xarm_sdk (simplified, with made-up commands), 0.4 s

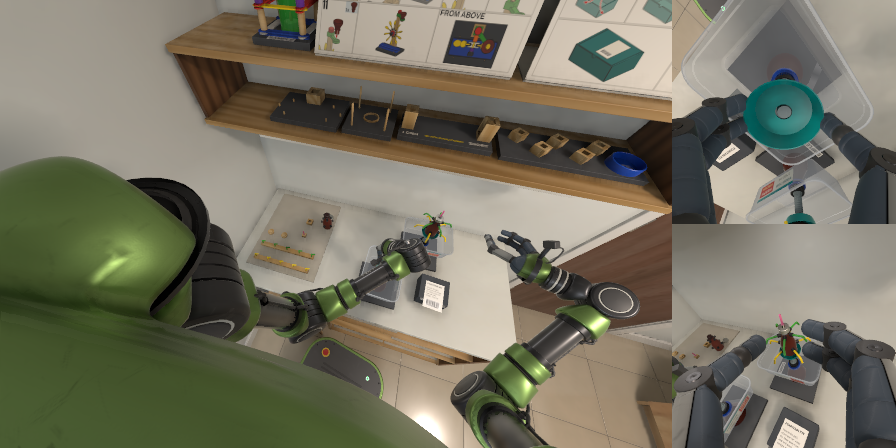R 602 -223 455, 72 61 -34, 61 -79 -12, 32, tips 0 -25 145, 12 24 147, -12 24 147. L 480 27 222, 0 -1 -100, 59 81 -1, 63, tips 0 41 145, 12 -39 146, -12 -39 146. Base. Camera 96 32 1019, 48 26 -83, 48 -88 0
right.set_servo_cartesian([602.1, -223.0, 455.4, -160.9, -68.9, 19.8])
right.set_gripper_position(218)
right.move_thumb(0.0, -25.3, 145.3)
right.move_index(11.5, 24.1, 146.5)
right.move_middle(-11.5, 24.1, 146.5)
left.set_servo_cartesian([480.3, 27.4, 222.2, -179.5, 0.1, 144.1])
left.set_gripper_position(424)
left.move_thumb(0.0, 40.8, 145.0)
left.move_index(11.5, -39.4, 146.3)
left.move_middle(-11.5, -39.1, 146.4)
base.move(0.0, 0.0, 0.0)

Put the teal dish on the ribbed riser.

right.set_servo_cartesian([602.0, -223.1, 455.4, -161.2, -68.9, 20.1])
right.set_gripper_position(221)
right.move_thumb(0.0, -25.2, 145.0)
right.move_index(11.5, 24.4, 146.6)
right.move_middle(-11.5, 24.4, 146.6)
left.set_servo_cartesian([480.0, 27.0, 211.2, -179.5, 0.1, 144.2])
left.set_gripper_position(325)
left.move_thumb(0.0, 32.6, 143.8)
left.move_index(11.5, -31.1, 145.5)
left.move_middle(-11.5, -31.7, 145.7)
base.move(0.1, 0.0, 0.0)
